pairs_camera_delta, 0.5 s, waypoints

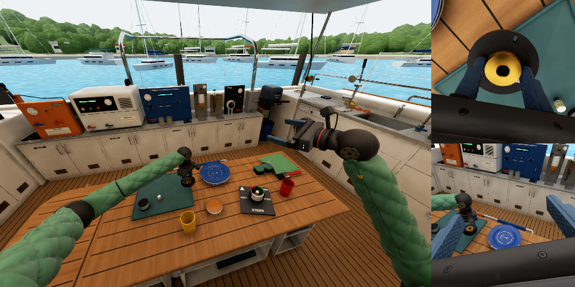R 239 -52 533, -63 -28 73, 72 -56 41, 110. L -182 236 943, 0 84 54, -53 46 -71, 47. Camera 811, 0 -84 -54

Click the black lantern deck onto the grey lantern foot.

R: position x=+1 y=+0 z=+0 rotation rx=+0.1 ry=+0.0 rz=+0.0 | L: position x=+141 y=+1 z=-31 rotation rx=-0.3 ry=+32.9 rz=+20.8 grip=-10
